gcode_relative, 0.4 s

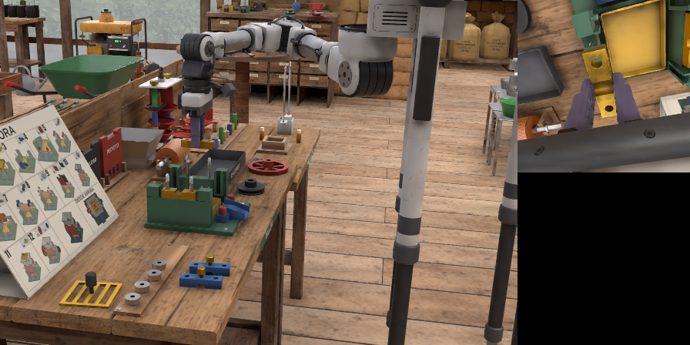R 629 49 973, 0 1 -100, 0 100 1, 22. Base. Camera 191 1586 1399, 17 -94 -30, -98 -19 2

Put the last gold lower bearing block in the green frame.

G91 G1 X2.2 Y-10.2 Z-14.9 A-0.4 B-0.1 C0.4 S0.0
